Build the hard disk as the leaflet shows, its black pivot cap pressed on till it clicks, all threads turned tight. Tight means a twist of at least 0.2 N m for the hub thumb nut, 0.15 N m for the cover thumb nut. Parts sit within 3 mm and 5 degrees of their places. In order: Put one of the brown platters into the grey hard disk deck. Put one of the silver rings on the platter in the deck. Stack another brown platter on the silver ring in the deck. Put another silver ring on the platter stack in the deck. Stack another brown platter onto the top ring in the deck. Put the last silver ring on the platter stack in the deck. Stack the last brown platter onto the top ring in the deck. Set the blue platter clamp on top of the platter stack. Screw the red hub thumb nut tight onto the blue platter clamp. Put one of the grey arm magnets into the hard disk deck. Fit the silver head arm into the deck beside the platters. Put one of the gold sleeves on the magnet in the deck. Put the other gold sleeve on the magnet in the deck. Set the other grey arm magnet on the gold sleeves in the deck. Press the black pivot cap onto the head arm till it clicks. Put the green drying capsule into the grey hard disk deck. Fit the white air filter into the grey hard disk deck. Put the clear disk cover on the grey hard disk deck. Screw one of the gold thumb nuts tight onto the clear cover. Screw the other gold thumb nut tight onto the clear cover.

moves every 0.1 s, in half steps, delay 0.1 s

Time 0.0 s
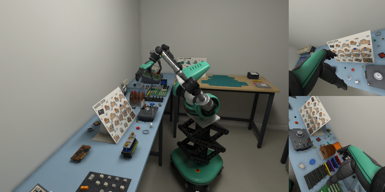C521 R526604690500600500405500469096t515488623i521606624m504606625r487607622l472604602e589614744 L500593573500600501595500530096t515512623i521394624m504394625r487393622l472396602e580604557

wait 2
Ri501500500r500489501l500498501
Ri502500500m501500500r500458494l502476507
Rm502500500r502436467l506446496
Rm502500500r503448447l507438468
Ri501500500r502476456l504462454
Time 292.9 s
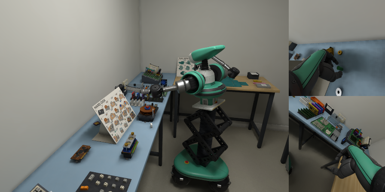C521 R653634772500600500403500524015t515526624i516568625m506544575r490540566l479539560e735629727 L423684634500600500586500552014t515474625i515433625m506457574r490460566l479461560e523634611

hold
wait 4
Lt500494500i500505500
hold
Li500505500
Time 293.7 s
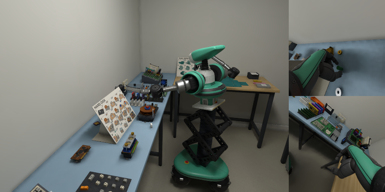C521 R653634772500600500403500524015t515526624i516568625m506544575r490540566l479539560e735629727 L423684634500600500586500552010t515471625i515435625m506457574r490460566l479461560e523634611

Lt500495500i501505500
Lt500495500i501505500
Lt500495500i501505500
Lt500498499i500502499
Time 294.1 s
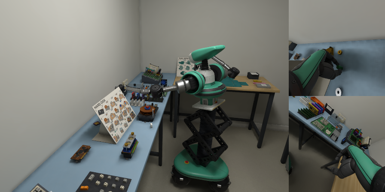C521 R653634772500600500403500524015t515526624i516568625m506544575r490540566l479539560e735629727 L423684634500600500586500552002t515466625i516440626m506457574r490460566l479461560e523634611

Lt500494498i500506498m500500498r500500499l500500499
L500492500m500500497r500500497l501500497
L500480500t500493498i501507498m500500497
L503460503500504500500m500500497r500500497
L510436509500510500500t501493498m500500497r500500497l500500498e498480470
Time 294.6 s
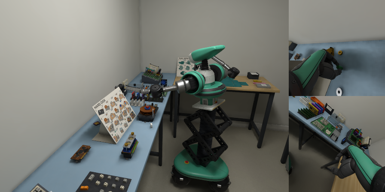C521 R652634772500600500403500524015t515526624i516568625m506544575r490540566l479539560e735629727 L423682634500600500586500552002t515465624i516441625m506457572r490460563l479461557e523633611

L522418523500518500500m500500497l500500498e500476456
L540410541500528500500m500500497r500500497l500500498
L559418561501532498500
L573436573501534498500m500500497r499499498l500499498
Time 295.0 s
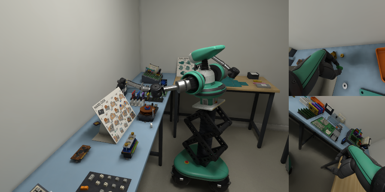C521 R653634772500600500403500524015t515526624i516568625m506544575r490540566l479539560e735628727 L428666639499600500592501540002t515465624i516441625m507456568r491460560l479461555e523629603

L580456584501534498500
L585474589501534498500
L587484590501534498500
L588492592501534498500e499504502
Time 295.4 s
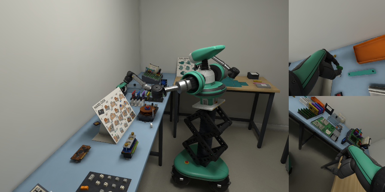C521 R653634772500600500403500524015t515526624i516568625m506544575r490540566l479539560e735628727 L445655656499600500599501516002t515465624i516441625m507456566r490459559l478460553e524629597

L590496593501534498500e499504510
L590498593501534498500e499508518
L588496592501532498500e497508526
L585494589501532498500
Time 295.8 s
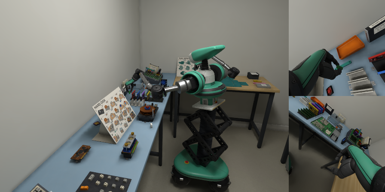C521 R653634772500600500403500524015t515526624i516568625m506544575r490540566l479539560e735628727 L463654675499600500600501491002t515465624i516441625m507456565r490459559l478460553e524631599

L575488578501530498500
L559486561501524498500
L537488538502514499500
L515494515
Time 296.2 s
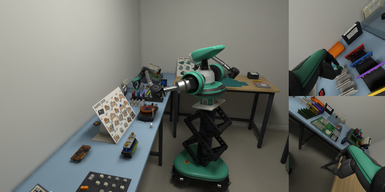C521 R653634772500600500403500524015t515526624i516568625m506544575r490540566l479539560e735629727 L479652691500600500596500471002t515465624i516441625m507456565r490459559l478460553e523632606

hold
L499500498500500500500
hold
L500500500 B500500503
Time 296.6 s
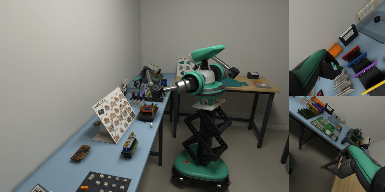C521 R653634772500600500403500524015t515526624i516568625m506544575r490540566l479539560e735629727 L481651693500600501595500468002t515465624i516441625m507456565r490459559l478460553e523632607

B501498510
B502495521
B502493533
B503491544
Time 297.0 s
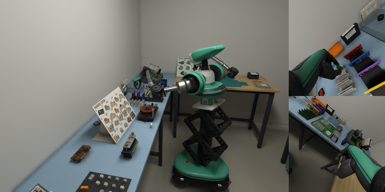C521 R649634773500600500402500521015t515526624i516568625m506544575r490540566l479539560e733629731 L480651689500600501596500471002t515465624i516441625m507456565r490459559l478460553e524632604

B504489553
B505488561
B505487568
B506485573
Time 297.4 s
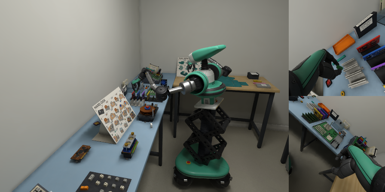C521 R631634777500600500400500506015t515526624i516568625m506544575r490540566l479539560e720629748 L477651668500600500599500486002t515465624i516441625m507456565r490459559l478460553e533632591

B506484577
B507484579
B507484579
B506485577
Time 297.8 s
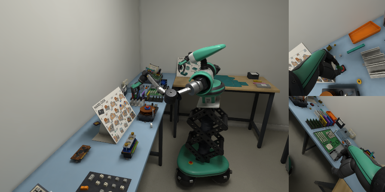C521 R603634777500600500401500483015t515526624i516568625m506544575r490540566l479539560e697629769 L478651637500600501600500509002t515465624i516441625m507456565r490459559l478460553e550632574

B506485575
B506486570
B505487564
B504489555
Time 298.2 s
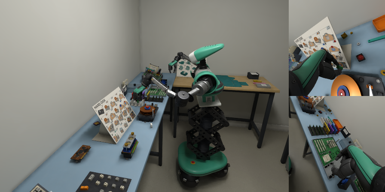C521 R576634772500600500408500462015t515526624i516568625m506544575r490540566l479539560e669629785 L485651607500600501595500531002t515465624i516441625m507456565r490459559l478460553e570632562

B503491547
B503493537
B502495526
B501497514
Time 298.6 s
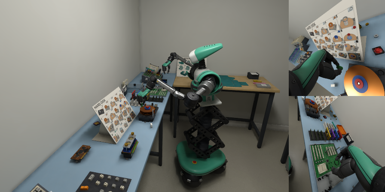C521 R560634765500600500414500449015t515526624i516568625m506544575r490540566l479539560e650629791 L494651589500600501590500544002t515465624i516441625m507456565r490459559l478460553e584632556

hold
hold
hold
hold
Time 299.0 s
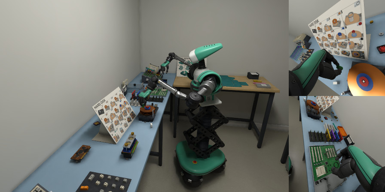C521 R557634764500600500415500447015t515526624i516568625m506544575r490540566l479539560e647629792 L495651586500600500589500547002t515465624i516441625m507456565r490459559l478460553e587632556

hold
L499504525500508500500
L499506554500516500500
L496508584500522500500
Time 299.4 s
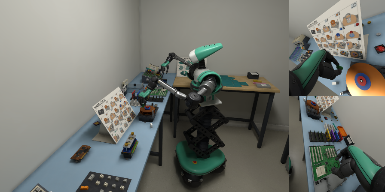C521 R557634763500600500415500447015t515526624i516568625m506544575r490540566l479539560e647629792 L495652589500600500590500543002t515465624i516441625m507456565r490459559l478460553e586632556

L494508607500528500500
L495512617500532500500
L496518613500532500500e468508539
L498528587500528500500
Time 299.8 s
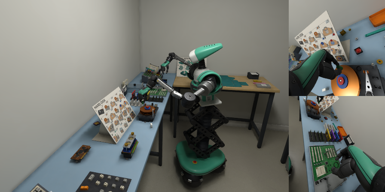C521 R557634764500600500415500447015t515526624i516568625m506544575r490540566l479539560e647629792 L494654612500600500597500523002t515465624i516441625m507456565r490459559l478460553e580635563

L498534556502522501500
L501530525
L500516506
L500506500500500500500
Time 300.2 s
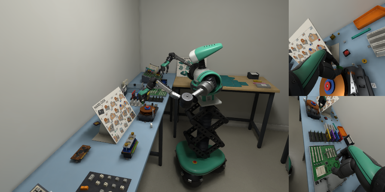C521 R557634763500600500415500447015t515526624i516568625m506544575r490540566l479539560e647629792 L494661622500600500599500511002t515465624i516441625m507456565r490459559l478460553e577638567

hold
hold
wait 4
L500502500
L501506498
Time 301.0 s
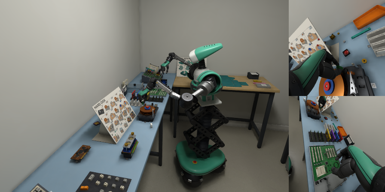C521 R557634764500600500415500447015t515526624i516568625m506544575r490540566l479539560e647629792 L494661622500600500599500511002t515465624i516441625m507456565r490459559l478460553e577638567

L502510499
L502510499499500502500
L502510501
L502510501
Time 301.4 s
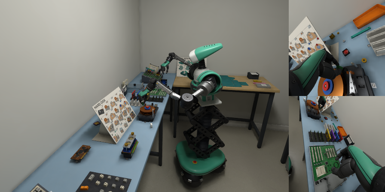C521 R557634764500600500415500447015t515526624i516568625m506544575r490540566l479539560e647629792 L494663622500600500599500511002t515465624i516441625m507456565r490459559l478460553e578639567

L500510500
L501510498
L501510498499500502500
L502510501
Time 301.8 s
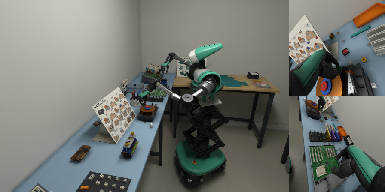C521 R557634764500600500415500447015t515526624i516568625m506544575r490540566l479539560e647629792 L494665622499600500599501511002t515465624i516441625m507456565r490459559l478460553e578640567

L502510501
L501510498
L501510498501500502500
L502510499
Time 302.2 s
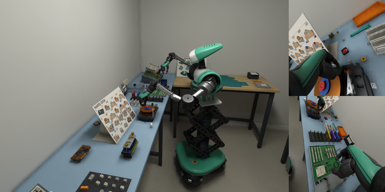C521 R557634764500600500415500447015t515526624i516568625m506544575r490540566l479539560e647629792 L494668622498600500599502511002t515465624i516441625m507456565r490459559l478460553e579641566

L502508501
L500506500
L500504500
L500504500
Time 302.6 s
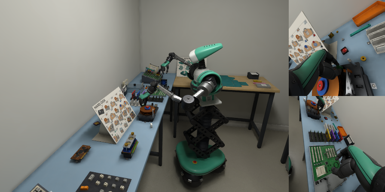C521 R557634763500600500415500447015t515526624i516568625m506544575r490540566l479539560e647629792 L494669622497600500599503511002t515465624i516441625m507456565r490459559l478460553e580642566

L500506500
L500508500
L502508501
L502510501
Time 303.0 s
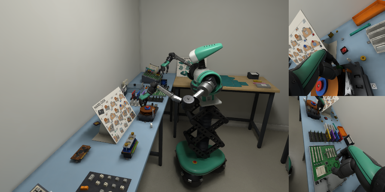C521 R557634764500600500415500447015t515526624i516568625m506544575r490540566l479539560e647629792 L494671622497600500599503511002t515465624i516441625m507456565r490459559l478460553e580642566

L500508500
hold
hold
Lt500495499i501505499r500499500l500499500
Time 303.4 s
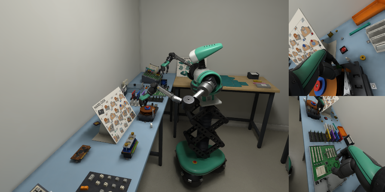C521 R557634764500600500415500447015t515526624i516568625m506544575r490540566l479539560e647629792 L494672622497600500599503511002t515465625i516440626m507456565r490458559l478459553e580643566

Lt500498500i500502500l500499500
Lt500501500i500499500r500501500l500501500
Lt500501500i500499500r500501500l500501500
Lt500502500i500498500
Lt500503500i499498500
Lt500503500i499497500
Lt500503500m500500502r500500502l501500502
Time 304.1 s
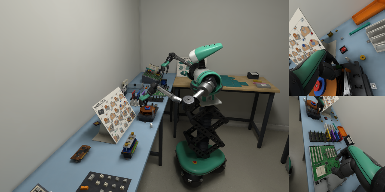C521 R557634764500600500415500447015t515526624i516568625m506544575r490540566l479539560e647629792 L494673622497600500599503511006t515468625i515438626m507456565r490459559l478460553e581643566

Lm500499504r500501503l501501503
Lm500500504r500500506l501502503
Lr500500504l501501503
Lm500500502r500499503
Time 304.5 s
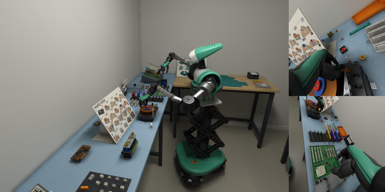C521 R557634764500600500415500447015t515526624i516568625m506544575r490540566l479539560e647629792 L494672622497600500599503511009t515470625i515436626m507456569r490460563l479462556e581643566

Lm500500502r500500502
L500496500l500500501
L500490500m499500502l500500501
L500470500m499500502r500500501l500500501
L501452496500504500500m500500502l500499501
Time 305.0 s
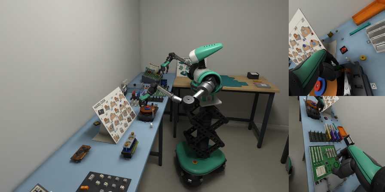C521 R557634764500600500415500447015t515526624i516568625m506544575r490540566l479539560e647629792 L494672622497600500599503511009t515470625i515436626m507457571r490460565l479462558e580643566

L506438481498526499500m500500502
L512436460498550499500
L518446432501566498500
L524462411501574498500
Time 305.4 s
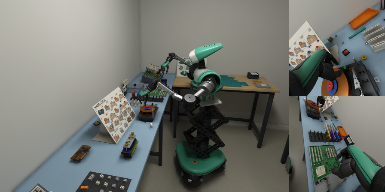C521 R557634764500600500415500447015t515526624i516568625m506544575r490540566l479539560e647629792 L495660618497600499600502492009t515470625i515436626m506457574r490460566l479461559e582638562

L526478401501578498500
L528490398501580498500
L526502397501580498500
L527514400499578498500
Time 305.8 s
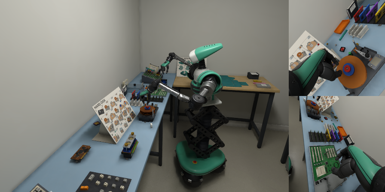C521 R557634763500600500415500447015t515526624i516568625m506544575r490540566l479539560e647629792 L501654598498600500580501440009t515470625i515436626m506457574r490460566l479461559e592634552

L527526400499578498500
L526534401499576498500
L525546405499564498500
L524558415499546498500
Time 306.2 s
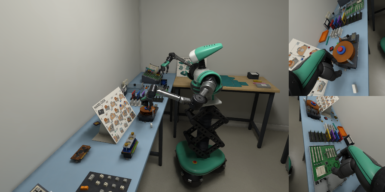C521 R557634763500600500415500447015t515526624i516568625m506544575r490540566l479539560e647629792 L507659577499600500535501406009t515470625i515436626m506457574r490460566l479461559e591634552

L520562437499524498500e499500502
L514558460
L506540481498502499500
L502522494
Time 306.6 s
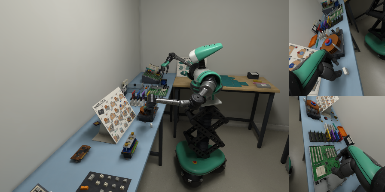C521 R557634763500600500415500447015t515526624i516568625m506544575r490540566l479539560e647629792 L510671563499600501514501401009t515470625i515436626m506457574r490460566l479461559e590634553

L500508500
hold
hold
hold
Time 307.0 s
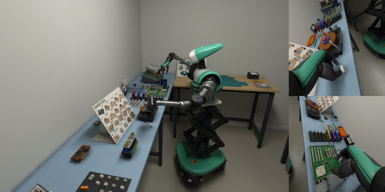C521 R557634764500600500415500447015t515526624i516568625m506544575r490540566l479539560e647629792 L511674562500600500514500401009t515470625i515436626m506457574r490460566l479461559e590635553

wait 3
L499508502t500504500i500496500
L497516503500498500500t500510500i500491500
L496520505t500510500i500491500
L496520505500498500500
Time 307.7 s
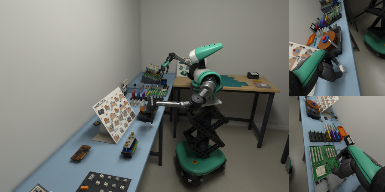C521 R557634764500600500415500447015t515526624i516568625m506544575r490540566l479539560e647629792 L510676562500600500514500401018t515476625i515430626m506457574r490460566l479461559e590636554

L497524503
L499526502
L502526501
L500520500
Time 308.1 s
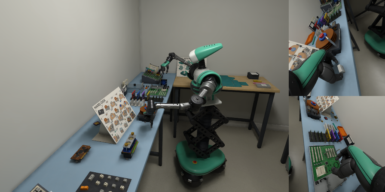C521 R557634764500600500415500447015t515526624i516568625m506544575r490540566l479539560e647629792 L510682563500600500515500401024t515481625i515426626m506457574r490460566l479461559e590638554

L500510500
hold
hold
Lt500496500i500505500
Lt500493500i500507500
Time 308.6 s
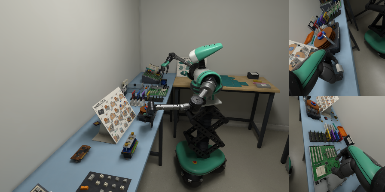C521 R557634764500600500415500447015t515526624i516568625m506544575r490540566l479539560e647629792 L510684563500600500515500401024t515481625i515426626m506457574r490460566l479461559e591639555

Li500507500
Lt500494500i500507500
Lt500495500i500507500
Lt500498499i500504499
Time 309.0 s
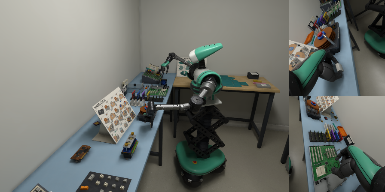C521 R557634764500600500415500447015t515526624i516568625m506544575r490540566l479539560e647629792 L510684563500600500515500401015t515474625i515433626m506457574r490460566l479461559e591639555

Lt501494498i501507497m500500499r500500499l500500499
Lt501492498i501508497m500500497r500500497l501500497
L500498500t501491498i501508498
L500488500m500500497r500500497
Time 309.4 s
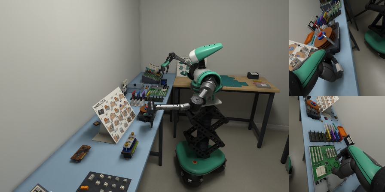C521 R557634764500600500415500447015t515526624i516568625m506544575r490540566l479539560e647629792 L510684563500600500515500401013t515474624i515435625m506456573r490460565l479461558e591639555

L500472500500498500500m500500497r500500497l500500498
L499446504500490500500m500500497l500500498
L499422512500480500500m500500497r500500497l500500498
L498402529500468500500m500500497r500500497l500499498
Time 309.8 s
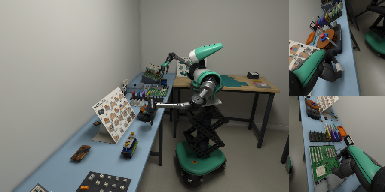C521 R557634763500600500415500447015t515526624i516568625m506544575r490540566l479539560e647629792 L510678563500600500518500402013t515474624i515435626m506456569r490460561l479461555e591637554

L499394546500460500500
L498398566500456500500m500500497r500499498l500499498e523474479
L497410582500456500500
L496430599500456500500
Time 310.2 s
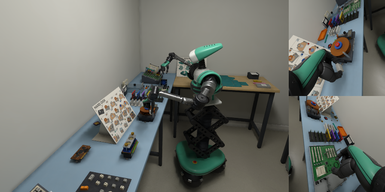C521 R557634763500600500415500447015t515526624i516568625m506544575r490540566l479539560e647629792 L509656573500600499544499410013t515474624i515435626m506456566r490460559l478460553e596632549

L495448611502456501500m500499500r499498499l500499500
L495470619502456501500
L494488621502454501500
L495506624502454501500
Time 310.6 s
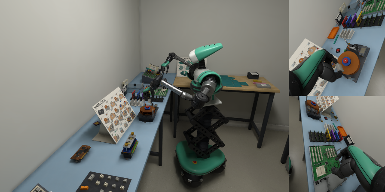C521 R557634764500600500415500447015t515526624i516568625m506544575r490540566l479539560e647629792 L509645596500600499570499429013t515474624i515435626m506456564r490458557l478459552e594631550

L496520622502456501500e460506532
L496538615500456500500
L497552605500456500500
L499558577502462501500
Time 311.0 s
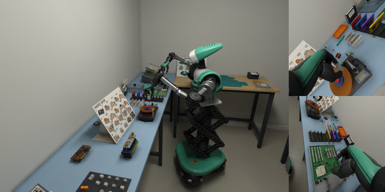C521 R557634764500600500415500447015t515526624i516568625m506544575r490540566l479539560e647629792 L507649621500600499590499456013t515474624i515435626m506455565r490458557l478458552e586632557

L499556546502472501500
L501540519500484500500
L500520506
hold
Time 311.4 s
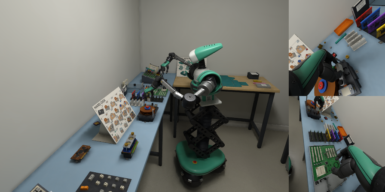C521 R557634764500600500415500447015t515526624i516568625m506544575r490540566l479539560e647629792 L507660633501600500597499476013t515474624i515435626m506455565r490458557l478458552e581637563

hold
L501500498
hold
hold
hold
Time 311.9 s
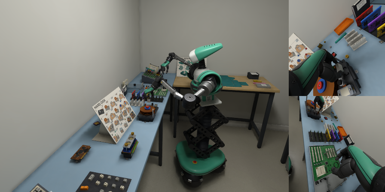C521 R557634764500600500415500447015t515526624i516568625m506544575r490540566l479539560e647629792 L507661633501600500597499476013t515474624i515435626m506455565r490458557l478458552e581638563

hold
L500502500
L500506500
L501510498t499492498
L501510498
L502510499
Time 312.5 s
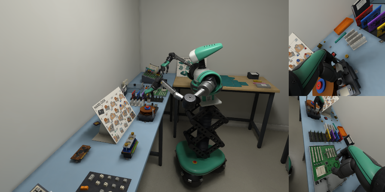C521 R557634764500600500415500447015t515526624i516568625m506544575r490540566l479539560e647629792 L507662633501600500597499476013t515474624i515435626m506455565r490458557l478458552e581638563

L502510499502498501500
L501510498
L501510498
L501510498t502492499
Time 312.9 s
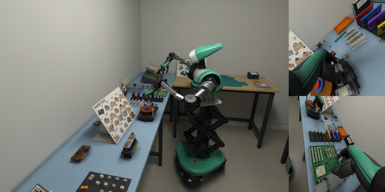C521 R557634764500600500415500447015t515526624i516568625m506544575r490540566l479539560e647629792 L507665633500600500597500477013t514473624i515435626m506455565r490458557l478458552e582639562

L500510500
L500510500
L502510499
L502510499
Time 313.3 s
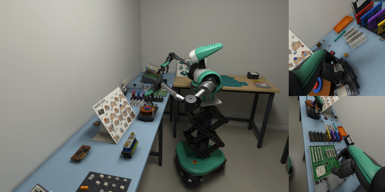C521 R557634764500600500415500447015t515526624i516568625m506544575r490540566l479539560e647629792 L507667632500600500597500477013t515474625i515435626m506455565r490458557l478458552e583640562

L501510498501500498500
L501510498
L500508500
L500506500
